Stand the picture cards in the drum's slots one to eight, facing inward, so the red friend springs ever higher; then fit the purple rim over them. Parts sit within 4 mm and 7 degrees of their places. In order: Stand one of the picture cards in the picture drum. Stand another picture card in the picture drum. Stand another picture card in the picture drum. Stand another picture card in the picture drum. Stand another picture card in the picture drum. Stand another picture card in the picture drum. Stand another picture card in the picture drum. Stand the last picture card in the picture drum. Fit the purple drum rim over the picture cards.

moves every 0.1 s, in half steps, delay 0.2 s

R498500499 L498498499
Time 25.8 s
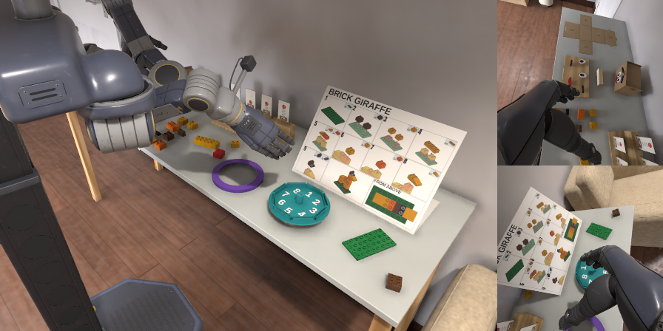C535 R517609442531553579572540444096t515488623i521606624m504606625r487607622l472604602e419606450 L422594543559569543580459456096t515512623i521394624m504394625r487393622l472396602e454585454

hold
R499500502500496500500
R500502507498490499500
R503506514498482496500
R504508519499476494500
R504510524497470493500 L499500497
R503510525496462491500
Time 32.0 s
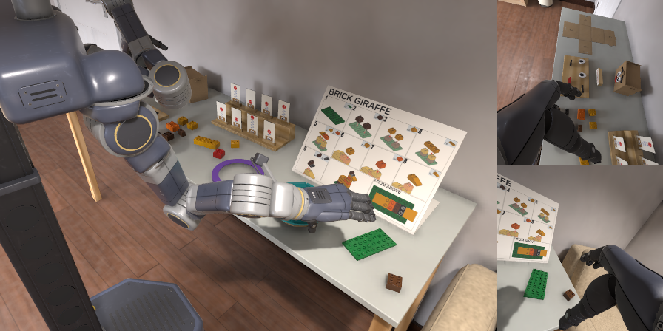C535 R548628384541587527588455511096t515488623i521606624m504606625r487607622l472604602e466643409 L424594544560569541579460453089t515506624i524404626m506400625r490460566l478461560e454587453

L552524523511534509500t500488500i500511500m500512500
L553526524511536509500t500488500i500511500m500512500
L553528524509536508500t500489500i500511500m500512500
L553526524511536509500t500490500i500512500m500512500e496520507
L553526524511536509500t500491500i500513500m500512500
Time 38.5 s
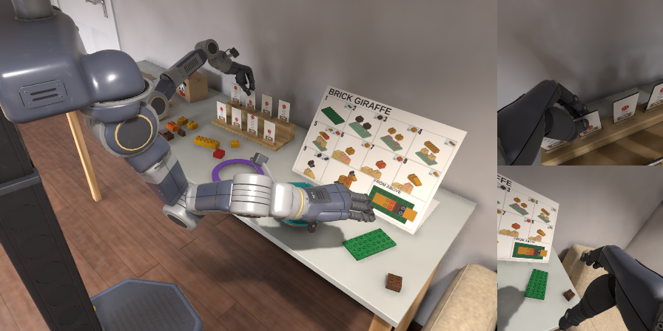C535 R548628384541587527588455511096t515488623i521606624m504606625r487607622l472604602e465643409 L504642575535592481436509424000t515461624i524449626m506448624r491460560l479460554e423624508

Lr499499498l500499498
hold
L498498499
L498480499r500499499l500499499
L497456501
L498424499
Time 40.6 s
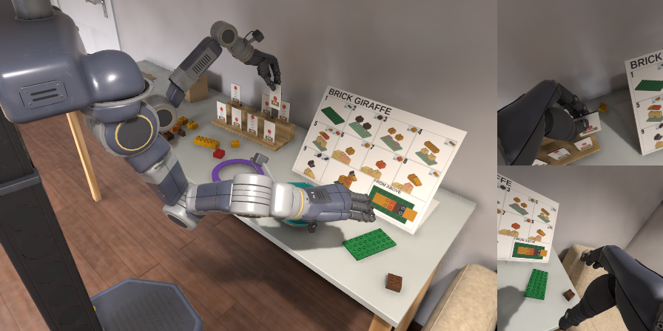C535 R548628384541587527588455511096t515488623i521606624m504606625r487607622l472604602e465643409 L526614518536590477434507425000t515461624i524449626m506448624r490457556l478458551e436623488

L537498396498502499500
L537498396497502498500
L539500397
L538500399499500497500
L538506399498500496500
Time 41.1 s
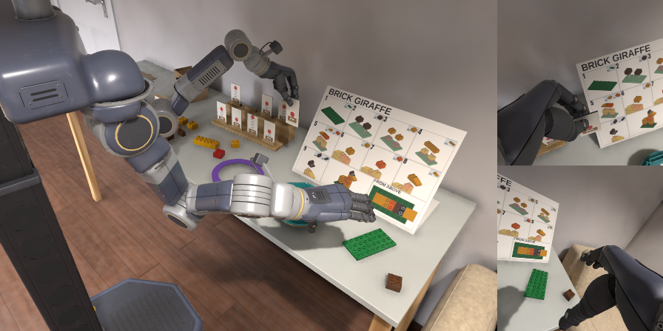C535 R548628384541587527588455511096t515488623i521606624m504606625r487607622l472604602e465643409 L537615490537590475433507426000t515461624i524449626m506448624r490457556l478458551e440621477

L537518400497502498500
L533536407
L528556418
L521576440
L512590463498500499500
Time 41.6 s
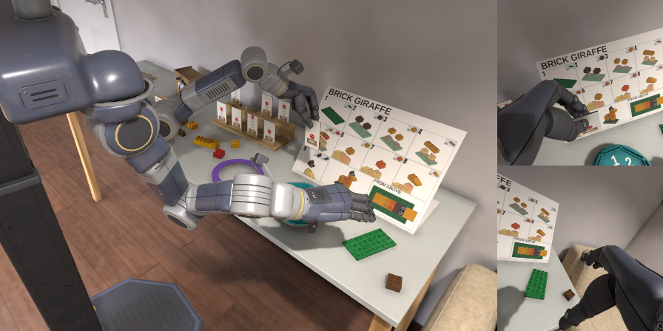C535 R548628384541587527588455511096t515488623i521606624m504606625r487607622l472604602e465643409 L548621463538589473433506426000t515461624i524449626m506448624r490457556l478458551e443618466

L505582482
L500562493
L497534498
L497512501
hold
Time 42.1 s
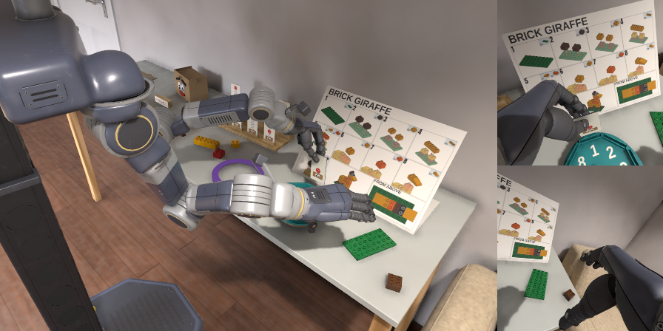C535 R548628384541587527588455511096t515488623i521606624m504606625r487607622l472604602e465643409 L551641455538589473433506426000t515461624i524449626m506448624r490457556l478458551e439622465

hold
hold
hold
L496496502
L496494502
hold
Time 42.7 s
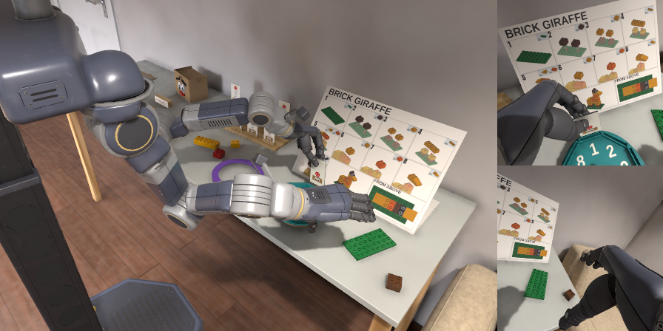C535 R548628384541587527588455511096t515488623i521606624m504606625r487607622l472604602e465643409 L551641456538588473433506426000t515461624i524449626m506448624r490457556l478458551e439622465

hold
hold
L493508500497500498500
L489516503495500497500
L488518504497496498500
L491514504500492500500
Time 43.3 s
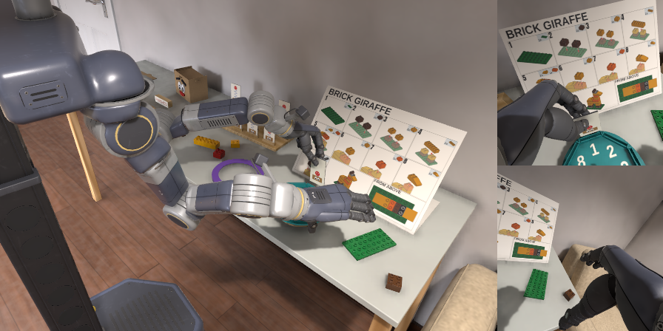C535 R548628384541587527588455511096t515488623i521606624m504606625r487607622l472604602e465643409 L550643456539588471433505426000t515461624i524449626m506448624r490457556l478458551e438624465

L494512498502490501500
L497510498505490503500
L494506498507488507500
L491504499507482507500
L486502500507474504500
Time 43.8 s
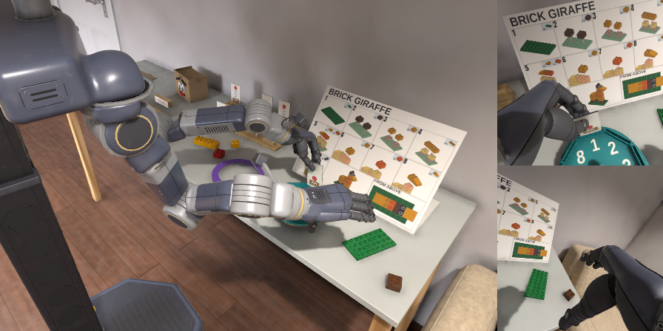C535 R548628384541587527588455511096t515488623i521606624m504606625r487607622l472604602e465643409 L549646456539589476439506421000t515461624i524449625m506448624r490457556l478458551e438624463

L482500503508468503500
L477498502506466502500
L477498502503466499500
L480498502504470498500
L482498503504474498500
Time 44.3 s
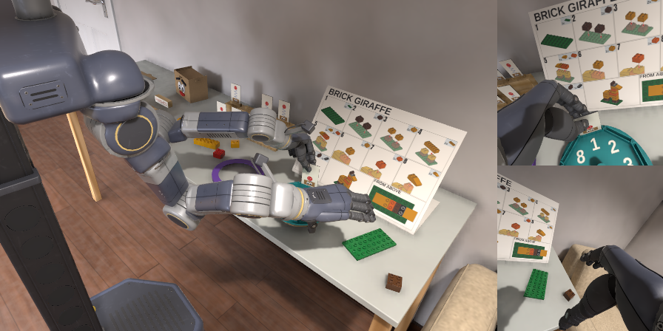C535 R548628384541587527588455511096t515488623i521606624m504606625r487607622l472604602e465643409 L545647457541591492462509408000t515461624i524449625m506448624r490457556l478458551e440620458

L487498501503484499500
hold
hold
hold
hold
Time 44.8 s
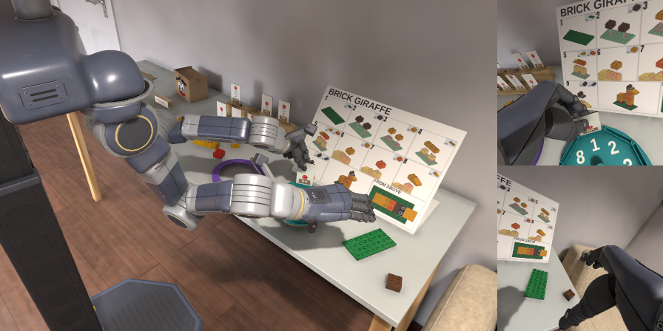C535 R548628384541587527588455511096t515488623i521606624m504606625r487607622l472604602e465643409 L543647458542591501477511403000t515461624i524449625m506448624r490457556l478458551e441618456

hold
L497500498
L497502498
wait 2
L497498501
Lt502488496i498507498m500505498
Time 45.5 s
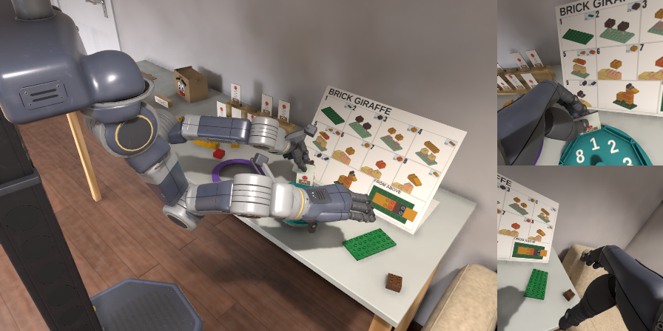C535 R548628384541587527588455511096t515488623i521606624m504606625r487607622l472604602e465643409 L543648457542591501477511403000t515461624i524449625m506448624r490457556l478458551e441618456

L494498501498498499500t500496499i499502499m500502499
L494498501498496499500t500501500i500499500m500499500
L494498501500494500500t500502500i500496500m500498500
L496494500t500503500m500496500
L496476500500498500500t500504500i500496500m500496500
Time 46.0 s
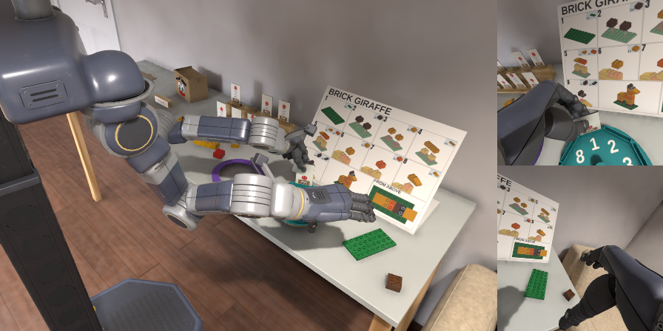C535 R548628384541587527588455511096t515488623i521606624m504606625r487607622l472604602e465643409 L542648458542591501479511403001t514463624i524447626m506446625r490457556l478458551e441618456

L494454501t500508500i500490500m500492500r500502504l501502503
L493432507t501506500m500493501r500501503l500501503
L487422520500502500500m500494501r500502507l500501504
L474444550500508500500r500500504l500501502
L457476579500512500500r500500504l501502504
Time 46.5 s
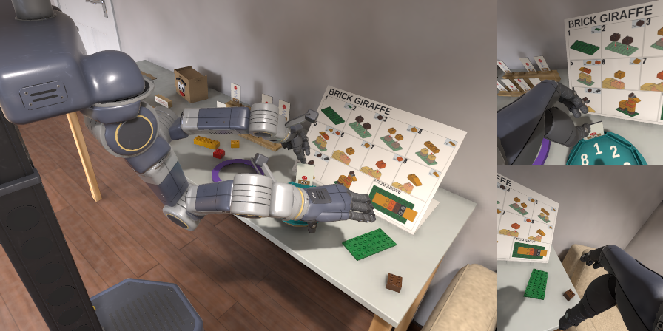C535 R548628384541587527588455511096t515488623i521606624m504606625r487607622l472604602e465643409 L541634459542591501479511403019t515470624i524437626m506437625r490458560l478459554e442616456

L449496596500512500500r500500502
L449498596500512500500r500500502l501501503
L450500594499514502500
L450500594501514503500r500501501l500500502
L450500594502512501500r500501501
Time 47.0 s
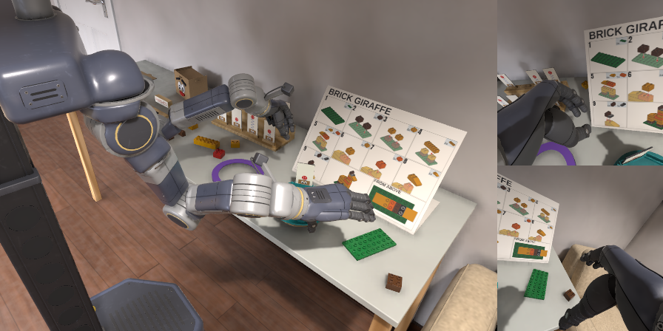C535 R548628384541587527588455511096t515488623i521606624m504606625r487607622l472604602e465643409 L529631483542591496468510406020t515471624i524436626m506436626r490459565l479461558e432630469

L450498594500512500500
L450498594500514500500r500500501
L450498594500514500500
L450500594500512500500
L450500594499512502500
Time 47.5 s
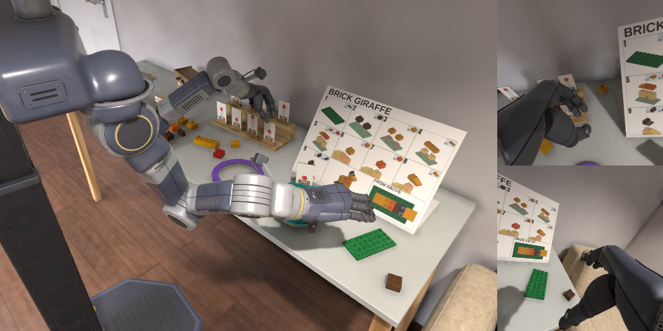C535 R548628384541587527588455511096t515488623i521606624m504606625r487607622l472604602e465643409 L516631508540591491456510411020t515471624i524436626m506436626r490460566l479461560e423637479

L450498594500514500500
L450498594500514500500
L450500594500512500500
L451502592502512501500
L450510591501514503500
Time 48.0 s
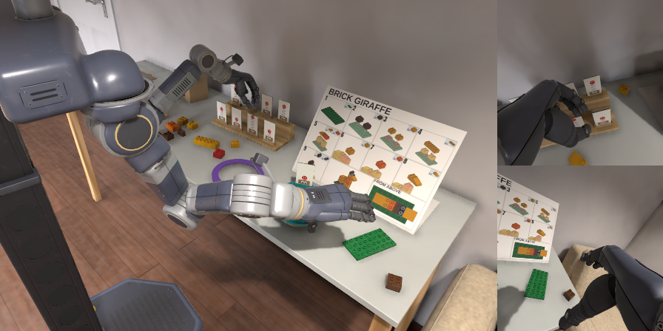C535 R548628384541587527588455511096t515488623i521606624m504606625r487607622l472604602e465643409 L503632534538591485446509417020t515471624i524436626m506436626r490460566l479461560e418638488

L452518591499512502500
L459532580500510500500
L464546565500510500500
L476550539500506500500
L489544517
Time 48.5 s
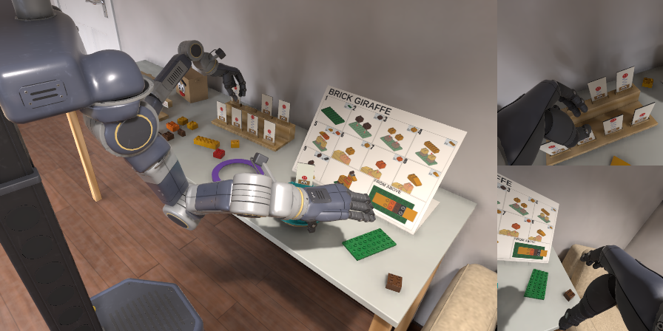C535 R548628384541587527588455511096t515488623i521606624m504606625r487607622l472604602e465643409 L491639556535592481436508423020t515471624i524436626m506436626r490460566l479461560e414637496

L495526504
hold
hold
hold
hold
hold
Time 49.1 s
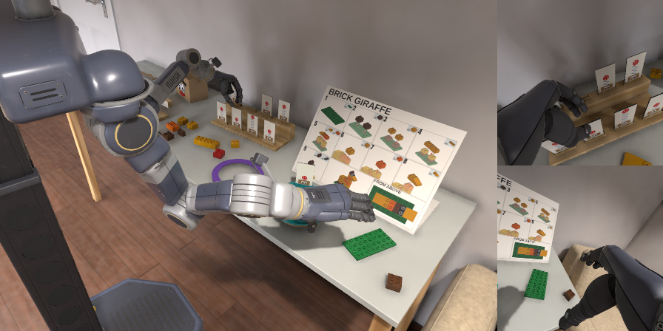C535 R548628384541587527588455511096t515488623i521606624m504606625r487607622l472604602e465643409 L490645559535592481436509424020t515471624i524436626m506436626r490460566l479461560e412638496

hold
L501498498
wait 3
L498518499t500495500i500506500m500505500
L498538499
L498540499i500507500m500506500
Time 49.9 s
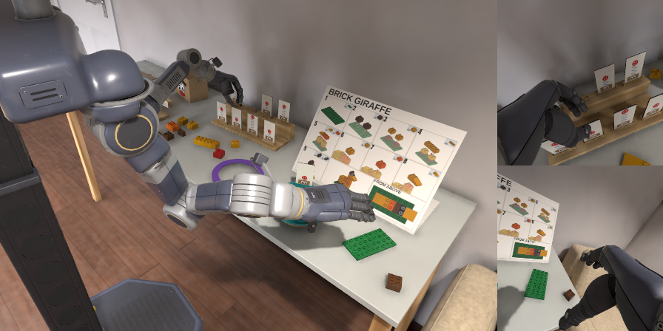C535 R548628384541587527588455511096t515488623i521606624m504606625r487607622l472604602e465643409 L491645559535592481436509424020t515471624i524436626m506436626r490460566l479461560e412638495

L500532500t500496500i500507499m500506499
L498520499t500496500i500507499m500506499
L498510499t500496500i500506500m500505500
L498504499t499496500m500504500
Lt500499499i499501499m500499500
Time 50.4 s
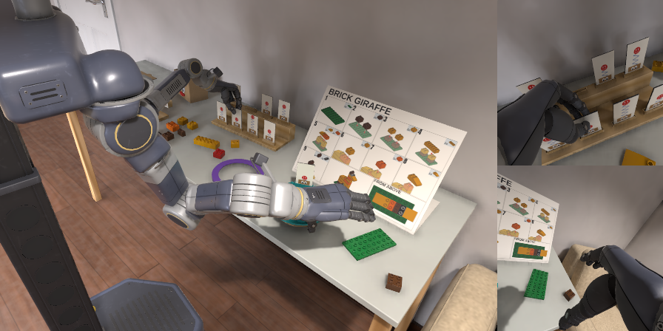C535 R548628384541587527588455511096t515488623i521606624m504606625r487607622l472604602e465643409 L491654559535592481436509424002t516464624i524447625m506445625r490460566l479461560e410640493

Lt500493497i498504497m500502498r500500499l500500499
Lt501487495i498506496m500504497r500500497l501500497
Lt502483494i498508496m500506497
Lr500500497l501499497
L497494501t502486495r500500497l501500497
